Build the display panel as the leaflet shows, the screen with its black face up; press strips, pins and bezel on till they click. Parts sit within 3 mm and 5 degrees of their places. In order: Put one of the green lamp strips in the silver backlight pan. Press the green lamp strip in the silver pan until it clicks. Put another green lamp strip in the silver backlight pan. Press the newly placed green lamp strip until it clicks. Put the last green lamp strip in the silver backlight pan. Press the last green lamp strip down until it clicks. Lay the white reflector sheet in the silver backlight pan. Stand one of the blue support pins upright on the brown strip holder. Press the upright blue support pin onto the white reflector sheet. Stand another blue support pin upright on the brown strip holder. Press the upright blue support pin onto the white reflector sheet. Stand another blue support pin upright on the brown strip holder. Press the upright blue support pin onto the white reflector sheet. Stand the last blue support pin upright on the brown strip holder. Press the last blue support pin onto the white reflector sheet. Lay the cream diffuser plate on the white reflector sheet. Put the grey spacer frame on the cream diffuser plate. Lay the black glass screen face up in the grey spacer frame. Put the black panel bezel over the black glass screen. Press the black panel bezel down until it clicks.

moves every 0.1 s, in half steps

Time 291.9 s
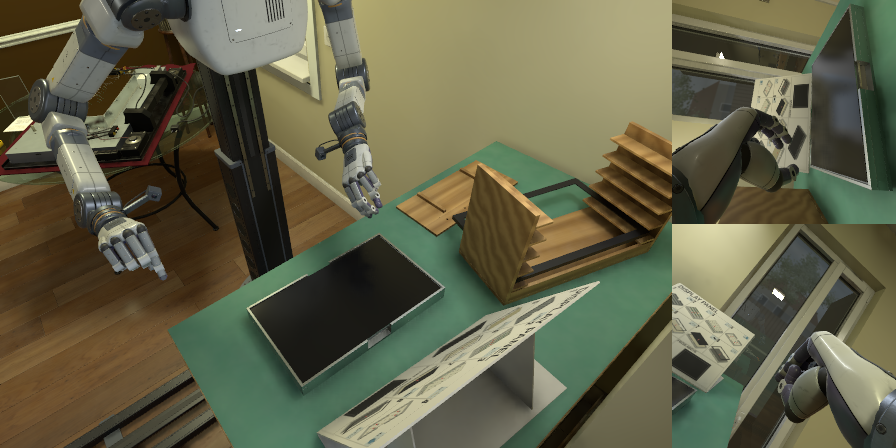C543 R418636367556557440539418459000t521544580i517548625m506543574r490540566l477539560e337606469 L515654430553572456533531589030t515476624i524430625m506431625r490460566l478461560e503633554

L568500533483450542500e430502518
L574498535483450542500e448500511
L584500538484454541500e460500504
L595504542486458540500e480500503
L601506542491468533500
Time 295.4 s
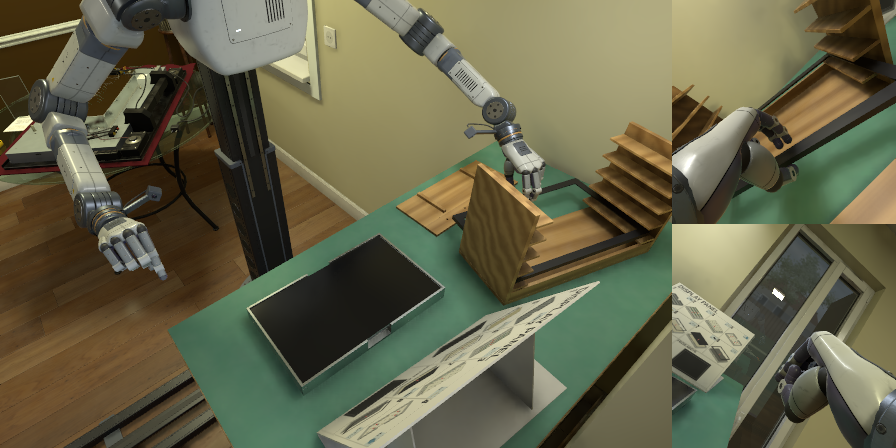C543 R418636367556557440539418459000t521544580i517548625m506543574r490540566l477539560e337606469 L608676460510596474465528589030t515476624i524430625m506431625r490460566l478461560e553604556

L500504500
hold
hold
hold
Lt500495500i500504500m500504500
hold
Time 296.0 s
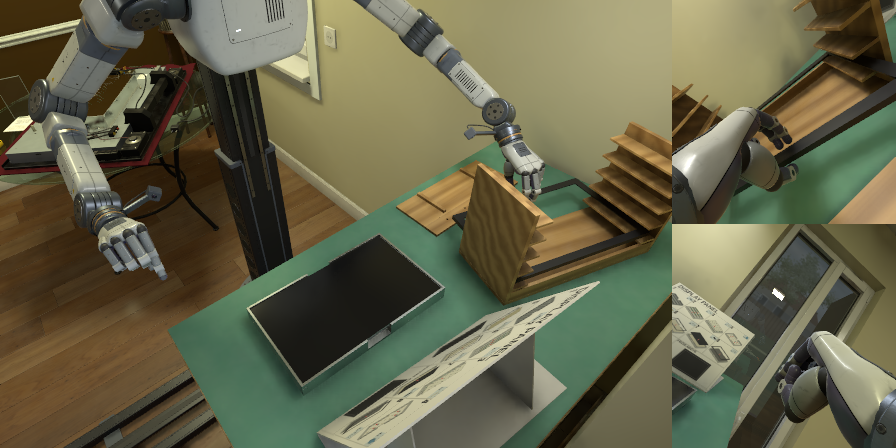C543 R418636367556557440539418459000t521544580i517548625m506543574r490540566l477539560e337606469 L608676460510596474465528590026t515473624i524432625m506432625r490460566l478461560e553605556

Li500504500
Lt500496500i500504500m500504500
Li500504500
Lt500497500i500504500m500504500
Lt500501500i500505500m500501500
Lt500493498i499503499m500503499r500500499l501499499
Lt501483494i499506497m500506497r500500497l501500497
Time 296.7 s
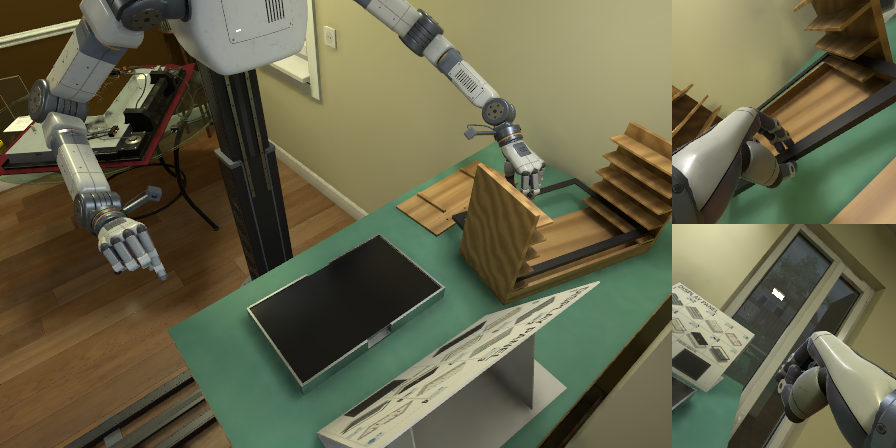C543 R418636367556557440539418459000t521544580i517548625m506543574r490540566l477539560e337606469 L608676460510596474465528589017t515470624i524439626m506437625r490460566l478461560e553605556

Lt502475491i498509496m500509496l501500497
Lt503478492m500509496r500500497l501500497
Li498511497m499510496r500500497l501499497
hold
Lr500500497l500500498
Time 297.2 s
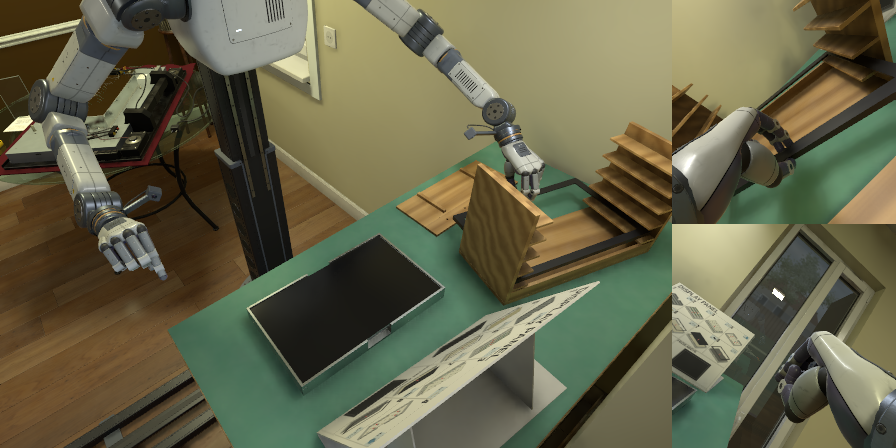C543 R418636367556557440539418459000t521544580i517548625m506543574r490540566l477539560e337606469 L608677460510596474465527590014t515467623i523438625m506438625r490460561l479460555e553605556

Li499511496r500499497l500500498
hold
L498496501r500499498l500499498
L498492504
L498488507
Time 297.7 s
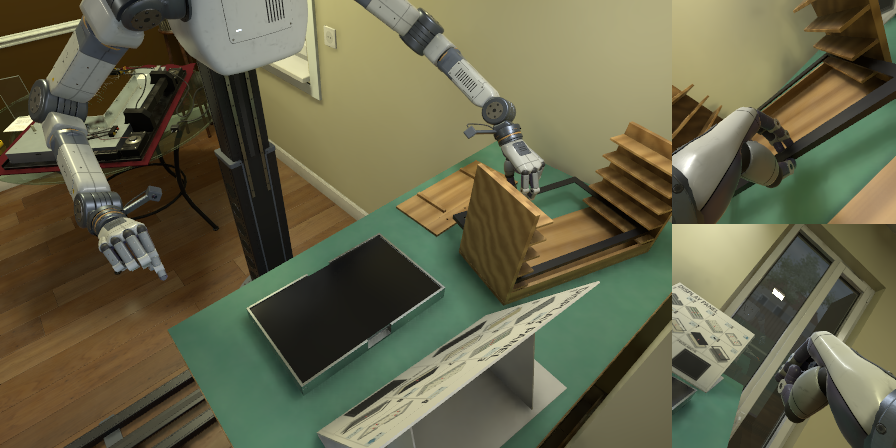C543 R418636367556557440539418459000t521544580i517548625m506543574r490540566l477539560e337606469 L608676461510596474465527590014t515467623i524438625m505438625r490459557l479459552e553604556

L496486508r499499499l500499499
L494486512
L492488519
L492492519r500499499
L496496514
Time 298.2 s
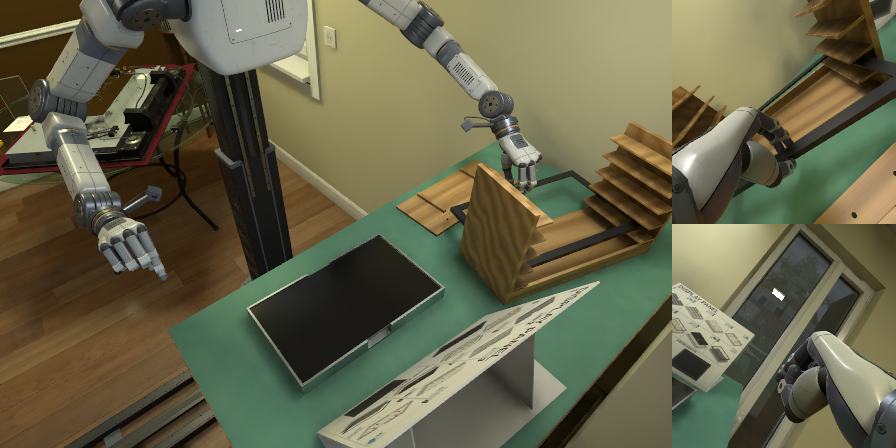C543 R418636367556557440539418459000t521544580i517548625m506543574r490540566l477539560e337606469 L607673464510596474465527590014t515467623i524438625m505438625r490458556l478459551e554601561

L498498507
L500500503
hold
hold
L494500512497502497500
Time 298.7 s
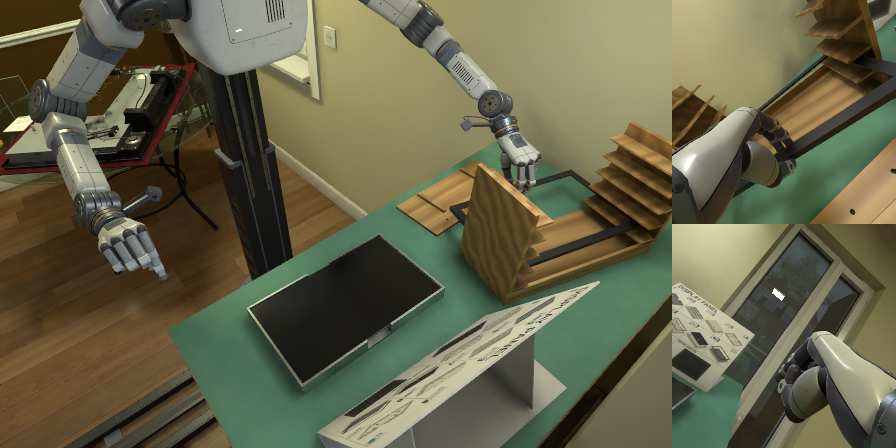C543 R418636367556557440539418459000t521544580i517548625m506543574r490540566l477539560e337606469 L606673465510596474465528590014t515467623i524438625m505438625r490458556l478459551e554601562

L489502524496504495500
L482500545t501480493r500499500
L475498558
L473498568499500498500
L471500569
